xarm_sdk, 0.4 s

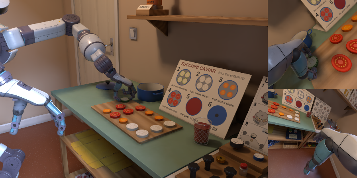R 490 -491 186, 0 0 -100, 100 0 0, 119, tips 21 -14 152, 30 130 154, 6 130 155. L 794 169 23, 1 0 -100, -97 -23 -1, 32, tips 22 -21 143, 23 -93 144, 9 -54 90. Base. Camera 731 -1199 543, 8 95 -32, 100 -9 0
right.set_servo_cartesian([489.7, -490.6, 186.0, 179.9, 0.0, 90.0])
right.set_gripper_position(850)
right.move_thumb(21.3, -13.5, 151.9)
right.move_index(30.0, 129.6, 153.6)
right.move_middle(5.7, 130.2, 154.5)
left.set_servo_cartesian([794.0, 169.2, 22.5, -179.5, -0.3, -76.5])
left.set_gripper_position(231)
left.move_thumb(21.6, -20.8, 142.7)
left.move_index(23.0, -93.2, 144.2)
left.move_middle(8.6, -53.8, 90.1)
base.move(0.0, 0.0, 0.0)

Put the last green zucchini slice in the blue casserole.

right.set_servo_cartesian([490.5, -490.5, 185.9, 179.9, 0.0, 90.0])
left.set_servo_cartesian([795.0, 169.9, 18.8, -179.1, -0.3, -76.5])
left.set_gripper_position(107)
left.move_thumb(23.1, -29.4, 140.6)
left.move_index(23.6, -87.9, 141.5)
left.move_middle(8.6, -53.8, 83.8)
